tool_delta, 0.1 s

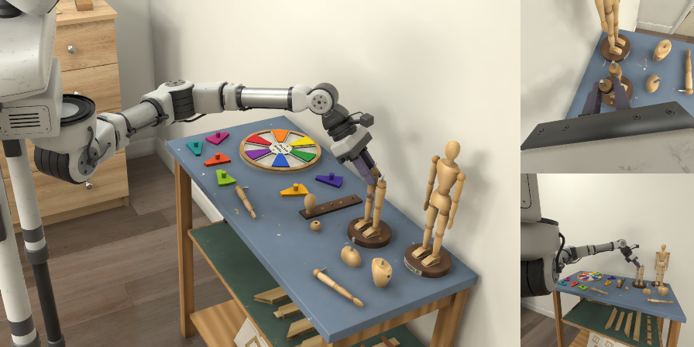R 301 830 1322, 58 74 -33, -50 1 -87, 22. Base. Camera 993, 2 53 85, 100 -4 0

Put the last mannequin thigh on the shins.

R491500510500500500478
